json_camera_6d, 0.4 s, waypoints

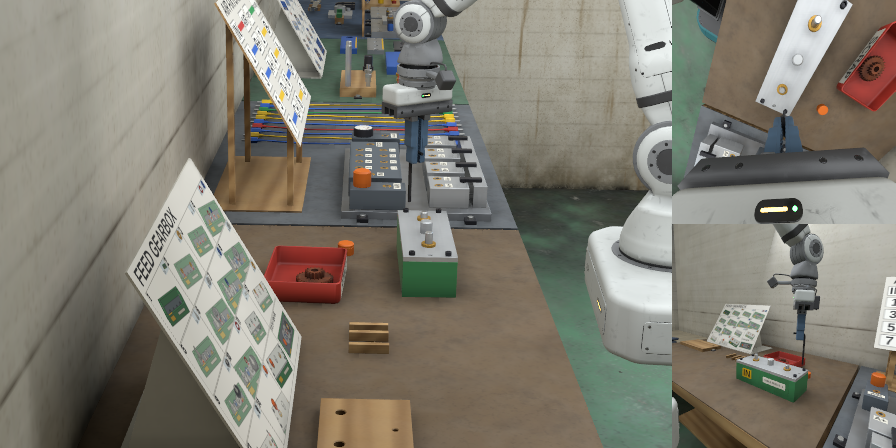R 133 -115 1875, -1 95 33, -86 16 -49, 4. Base. Camera 672, 1 -95 -33
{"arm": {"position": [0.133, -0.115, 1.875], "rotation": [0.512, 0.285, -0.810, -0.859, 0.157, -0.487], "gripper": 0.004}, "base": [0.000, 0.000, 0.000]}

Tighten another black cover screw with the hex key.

{"arm": {"position": [0.128, -0.110, 1.882], "rotation": [0.511, 0.285, -0.811, -0.859, 0.158, -0.486], "gripper": 0.000}, "base": [0.000, 0.000, 0.000]}
